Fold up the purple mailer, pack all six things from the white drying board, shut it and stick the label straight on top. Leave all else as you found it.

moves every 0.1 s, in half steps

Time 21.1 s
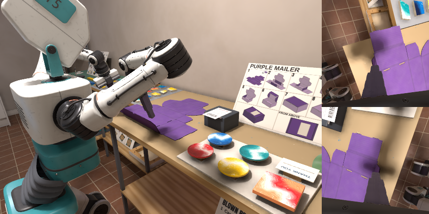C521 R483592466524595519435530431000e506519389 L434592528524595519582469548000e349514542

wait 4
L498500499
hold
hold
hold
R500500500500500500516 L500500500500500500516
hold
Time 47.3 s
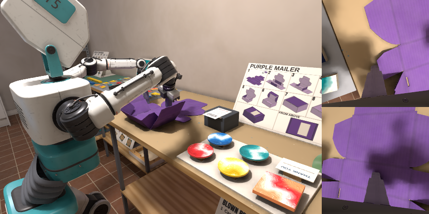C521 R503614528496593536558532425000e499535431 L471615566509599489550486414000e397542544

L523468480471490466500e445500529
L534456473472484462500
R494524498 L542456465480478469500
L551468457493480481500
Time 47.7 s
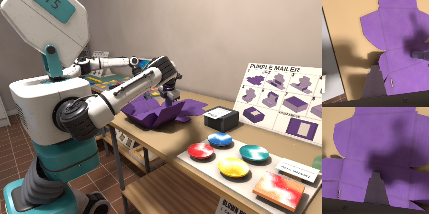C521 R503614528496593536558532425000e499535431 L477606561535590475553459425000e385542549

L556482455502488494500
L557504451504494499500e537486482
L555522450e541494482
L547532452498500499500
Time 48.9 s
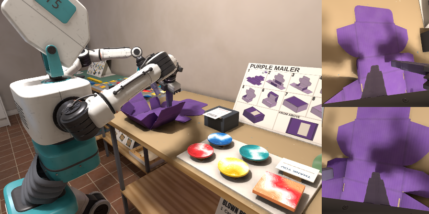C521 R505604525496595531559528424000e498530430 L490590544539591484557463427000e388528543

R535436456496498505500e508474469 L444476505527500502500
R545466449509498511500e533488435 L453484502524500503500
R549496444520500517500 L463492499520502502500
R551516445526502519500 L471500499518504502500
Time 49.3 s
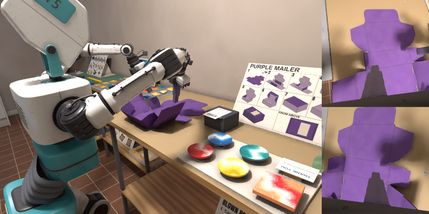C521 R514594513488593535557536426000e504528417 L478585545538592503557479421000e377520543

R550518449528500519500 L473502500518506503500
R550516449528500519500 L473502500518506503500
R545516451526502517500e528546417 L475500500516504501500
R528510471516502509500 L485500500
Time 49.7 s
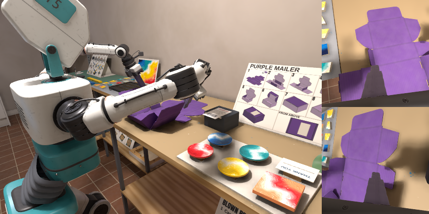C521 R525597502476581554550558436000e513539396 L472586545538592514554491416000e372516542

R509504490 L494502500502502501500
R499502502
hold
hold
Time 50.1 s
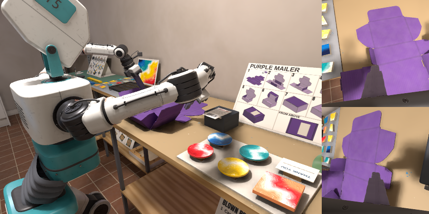C521 R526598501475579556549560437000e514540394 L471586545538591515553492416000e372516542

hold
hold
R499500502499498502500 L501498498
hold
R500502500500500500500 L500500500
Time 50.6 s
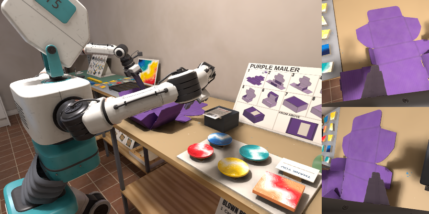C521 R526598501474579555549560437000e514540395 L471585545537592515553492416000e372516542

hold
hold
L524500497485496500500
R500502500498500499500 L548502494471492499500
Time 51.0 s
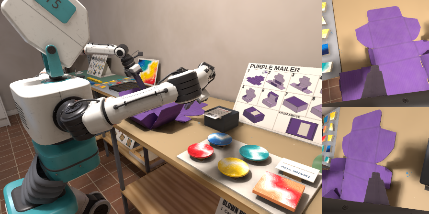C521 R526598501475579555549560437000e514540394 L472585544537592514554490416000e373517542

R502508492489496494500 L557512491468492501500e554528500
R505510483478492489500 L555518484473494500500e556526497
R505510478473490485500 L546520479481498500500
R507512477472488483500 L538526478489500501500
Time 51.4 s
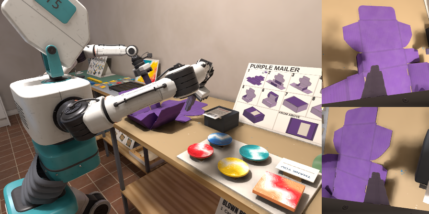C521 R527600498478588543556547432000e512537400 L485589541536593494558472424000e386523542

R508516475470488482500 L534528479494500500500
R507514477470488482500 L532528479496500501500
R507516479470490482500 L530532478497502501500
R506520481470492482500e477482552 L531540480497502501500
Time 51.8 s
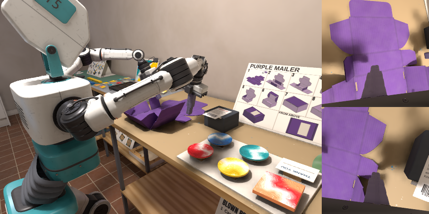C521 R528603493488597520567523430000e509533409 L492595536535593490558470424000e394528540

R505530485470494482500 L536556484495502503500
R502540492474496483500 L535570488494502505500e548540486
R501548498483498488500 L521566492
R497544503492498493500 L508552496
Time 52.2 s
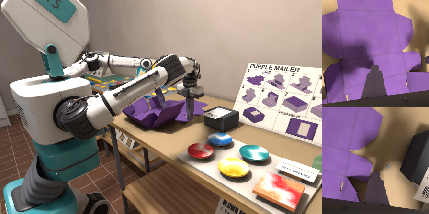C521 R529611491499600501571502430000e505533420 L499609533532594486558469425000e403536538

R494530505 L499536497
R499514504 L498524499
R500506500 L498518499
R499506502 L496524499
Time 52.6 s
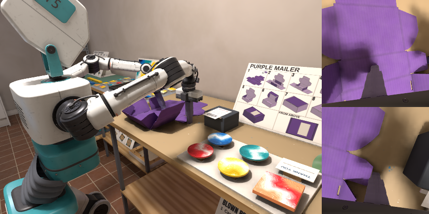C521 R528615491500600500571500430000e505535421 L499614533533593487558469425000e403538539

R496506507 L496524499
R489506513
R489506513 L496524499
R492504512
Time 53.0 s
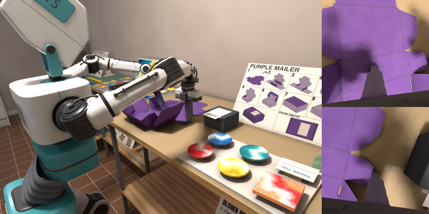C521 R528615492501600499571499430000e504535422 L499614533534593487558469425000e402538539

R492498512
R492490512
R489474513508500507500
R488464517515500511500
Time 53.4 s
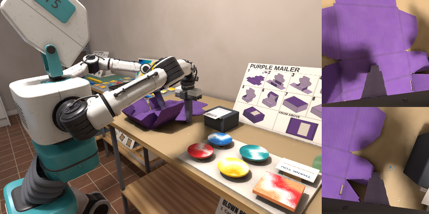C521 R528612492500600501571501429000e504534422 L499614533534593487558468425000e402538539

R485462520522498517500e510490468
R485466520523498520500
R499486504519500514500
R514510483510500507500
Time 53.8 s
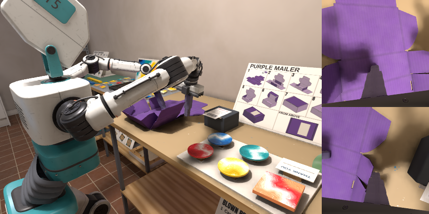C521 R526606494489598515570519431000e507533414 L499614533534593486558468425000e402539539

R519538479498500499500
R513554485488500492500
R506538495490500493500
hold
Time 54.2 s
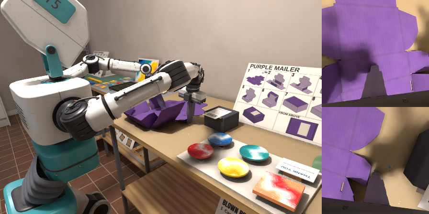C521 R528614491491599511571514431000e508536414 L499614533534593486558468425000e402538539

R503502499
R502502501
hold
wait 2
R504504501
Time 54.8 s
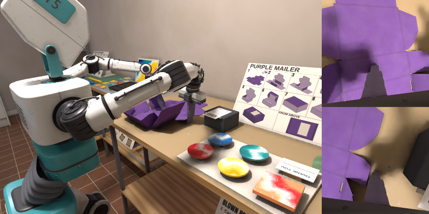C521 R529614491492599511570514430000e508536414 L499614533534593487558468425000e402538539

hold
R501502503
hold
hold
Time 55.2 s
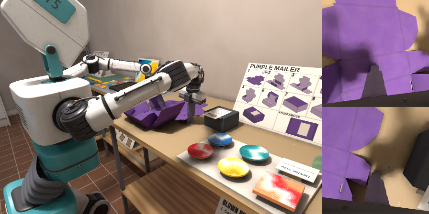C521 R529615491492599511570514430000e508537414 L499614533534593487558468425000e402538539

R498504508
R494504513
R491504514500498500500
R494504513
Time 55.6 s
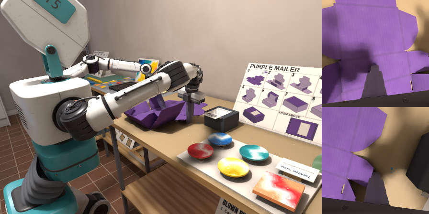C521 R528615493492599511571513431000e508537416 L499614533534593487558468425000e402538539

R494504513
R493500515503500503500e496494501
R489486522523504514500
R484468531543510522500
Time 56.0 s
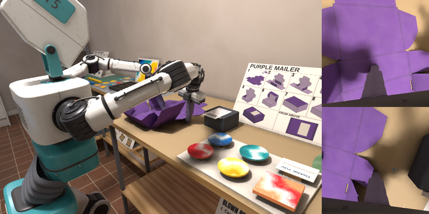C521 R527612495487597522568525431000e509536413 L499614533534593487558469425000e402538539

R479460540545518518500
R476458549533522508500
R471466558516518501500e493478502
R469480564505512497500e483476541
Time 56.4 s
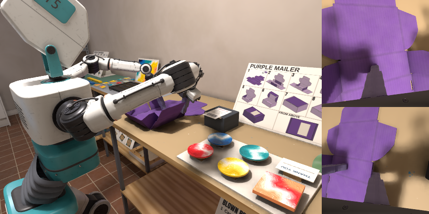C521 R521604506487590543557542429000e511535404 L499614533534593487558469425000e402538539

R466502567499506496500
R467524565
R465532558501500503500
R468524549503500503500
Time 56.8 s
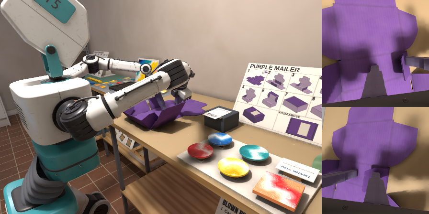C521 R514607517489590542556541428000e507536416 L499614533534593487558469425000e402538539

R480482529e488490517
R494442511e489472501 L497520497
R503426499e490466497 L494496498
R502434494496500499500 L489468501501500503500
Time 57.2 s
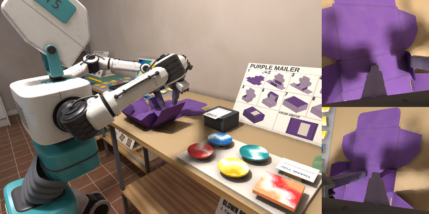C521 R512596521489590543556542428000e505531418 L498613533532594487558469424000e402538539

R502450486489498496500 L477436514505498497500e469456505
R505466478485498495500 L462416526508496494500e446442510
R507478477483498495500 L452416531508496494500e438444512
R512486474483498495500 L448422532512498495500
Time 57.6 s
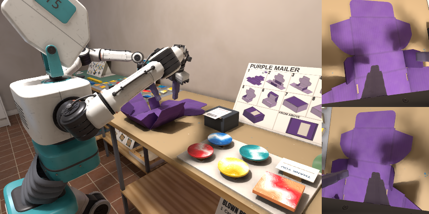C521 R513589516491594532558531425000e501527421 L489595539537593494559472424000e392527541

R520498469487498494500 L439438529518502497500
R531512462492500493500 L431454525525506500500
R537528461497502495500 L429472518531508501500
R535536467503502499500e520506464 L435486513530508503500
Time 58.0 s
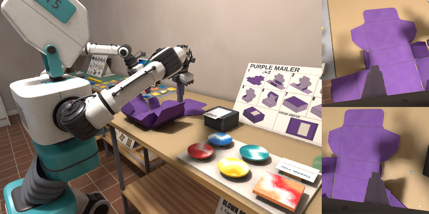C521 R520592508495596528559525423000e503526418 L474586543538592511555487417000e376518542

R521524479503500499500e512502476 L460494508518504503500
R507506492
hold
R502502501
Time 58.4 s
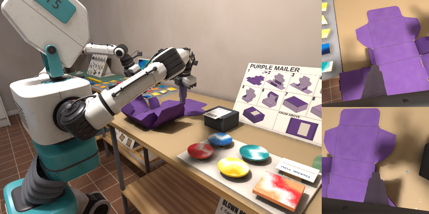C521 R522594506496596529559526424000e504527415 L471585544537592515554492416000e372515542

hold
R498502499500500500536 L500500500500500500536
R500500500
hold
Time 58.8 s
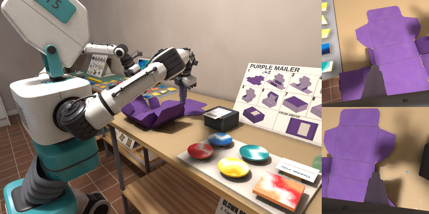C521 R522594506496596529559526424000e504527415 L471585544537592515554492416000e372515542

hold
hold
hold
hold
hold
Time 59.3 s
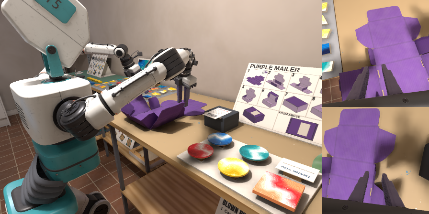C521 R522594507496596529559526424036e504527415 L471585544537592515554492416036e372515542

R497506501
R494530511495500496500
R491556520491500495500 L498502499
R493566523495500496500 L497502501
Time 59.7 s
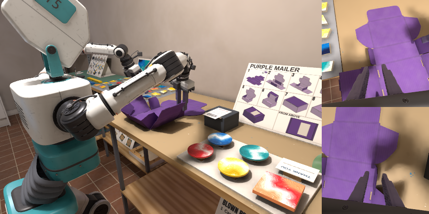C521 R520603510498597525560521423036e504529419 L471586544537592515554492416036e372515542

R498560518
R501536511
hold
R500500500
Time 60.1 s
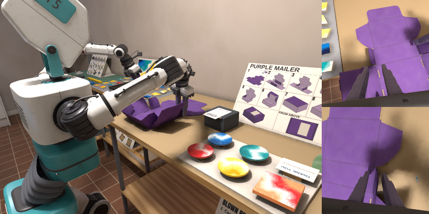C521 R520609512498597525560521423036e504534422 L471586544537592515554492416036e372515542

hold
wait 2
R498498499
R499496497
hold
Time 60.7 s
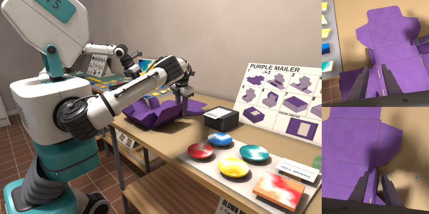C521 R520609511498597525560521423036e504533422 L471586544537592515554492416036e372515542

hold
hold
R500500500500500500464
hold
hold
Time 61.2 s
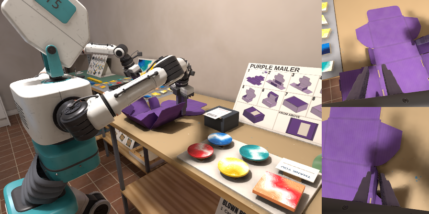C521 R520609511498597525560521423013e504533422 L471586544537592515554492416036e372515542

hold
hold
hold
R498498499501502490500e492476498
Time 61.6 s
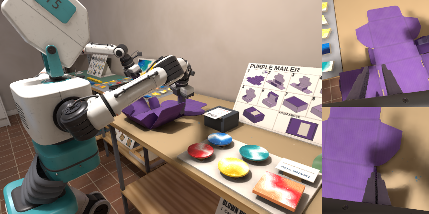C521 R520609511499597525560521423002e504533422 L471586544537592515554492416036e372515542

R492490498503502471500
R489486496507502458500e485448483
R487484496507502456500e489462482
R487486494513502458500e493472483
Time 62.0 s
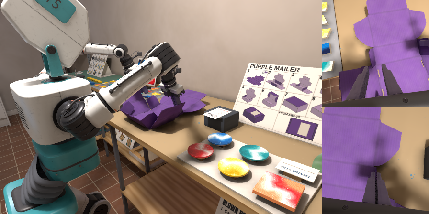C521 R518605510525592529562508422002e501523419 L471586544537592515554492416036e372515542

R487486494519502460500e496476480
R487486489523502461500e497484482 L500502500
R485488489524502464500e501494490 L504506501
R483490488524502464500e497498503 L506512502
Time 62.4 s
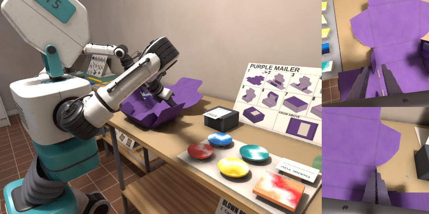C521 R514601508554572544562502421002e500519415 L471586545537592515554492416036e372516542

R483490488525502462500 L508516502
R486492491520500471500 L511528506e513504500
R493496496509500486500 L518544510e520510502
R499500497504502495500 L522556509e527520506
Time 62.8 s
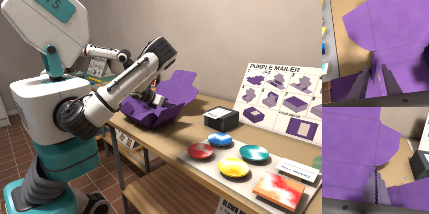C521 R512600506565557551562500421002e498519418 L474593546537592515554492416036e375517542

L524560510e529524507
R502500501501500498500 L518546508e524518503
L510522503
L502504501
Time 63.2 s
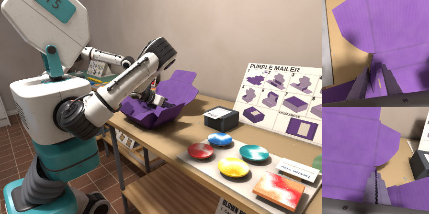C521 R512600506565557551561500421002e498519419 L478602547537592515554492416036e380521543

hold
hold
hold
L500500500500500500464
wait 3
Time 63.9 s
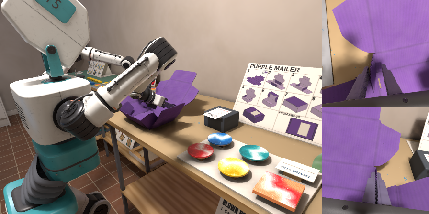C521 R512600506565557551561500421002e498519419 L477602547537592515554492416036e380521543

hold
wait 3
R500500500501500498540
R500500500501500498540
R500500500501500498540
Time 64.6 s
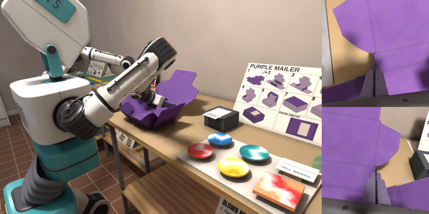C521 R512600506565557550561500421002e498519419 L477602547537592515554492416002e380521543

R500500500501500498540
R500500500501500498540
R500500500500500500528
hold
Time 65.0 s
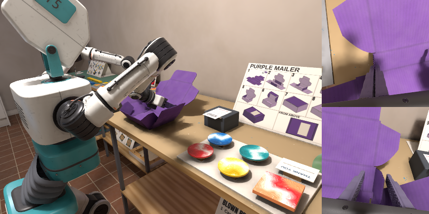C521 R512600506566556550561500421059e498519419 L477602547536592515554492416002e380521543

hold
R482488490
R451464470497502501500 L500500500
R430456461493502510500e479456479
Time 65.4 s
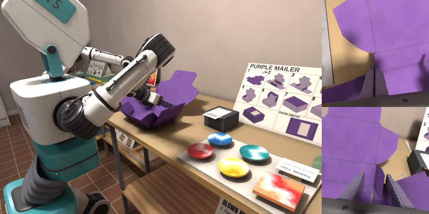C521 R505595502565558549561500421059e497516418 L477602547536592515554492416002e380521543

R431470466488500524500e487462469
R438484476488496532500e500478460 L500500500
R443492482487494534500
R446494485487494536500
